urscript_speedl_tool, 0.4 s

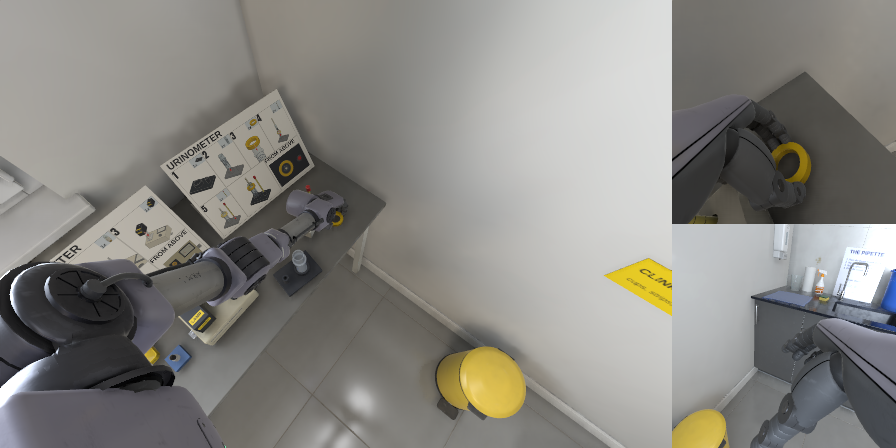R 302 709 -276, 40 84 36, 85 -19 -50, 96, tips 15 -12 123, 26 105 124, 5 106 125, -16 106 122, -40 102 103. L -1 950 494, 8 99 -6, -62 0 -78, 47, tips 15 -15 124, 23 -77 125, 5 -78 125, -11 -40 63, -27 -38 57. Base. Head 49 64. Camera 966, 0 90 44, 100 0 0

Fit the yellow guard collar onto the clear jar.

speedl(in_tool([0.000, 0.000, 0.000, 0.00, 0.00, 0.00]), a=5) # right
rq_move(0) # right
set_thumb([0.000, 0.000, 0.000]) # right
set_index([0.000, 0.000, 0.000]) # right
set_middle([0.000, 0.000, 0.000]) # right
set_ring([0.000, 0.000, 0.000]) # right
set_little([0.000, 0.000, 0.000]) # right
speedl(in_tool([0.004, 0.000, -0.029, 0.00, 0.00, 0.00]), a=5) # left
rq_move(170) # left
set_thumb([0.000, 0.000, 0.000]) # left
set_index([0.000, 0.005, -0.001]) # left
set_middle([0.000, 0.004, -0.003]) # left
set_ring([0.000, 0.000, -0.011]) # left
set_little([0.000, 0.000, -0.004]) # left
set_base([0.000, 0.000, 0.000])
set_head([0.00, 0.00])
